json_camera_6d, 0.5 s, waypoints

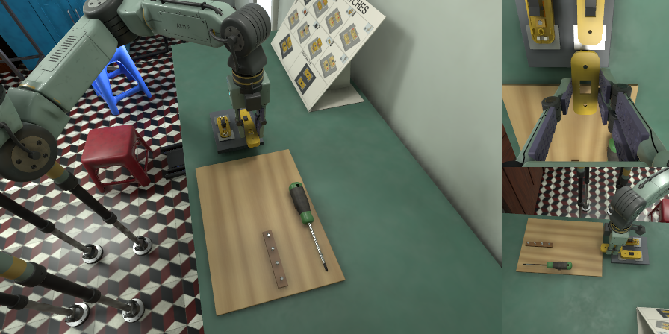R -1 -98 647, 3 58 81, 97 -21 12, 31. Camera 552, -2 -59 -81
{"arm": {"position": [-0.001, -0.098, 0.647], "rotation": [-0.240, -0.783, 0.574, 0.970, -0.212, 0.117], "gripper": 0.031}}

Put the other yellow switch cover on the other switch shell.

{"arm": {"position": [-0.075, -0.143, 0.699], "rotation": [-0.240, -0.784, 0.573, 0.971, -0.207, 0.123], "gripper": 0.026}}
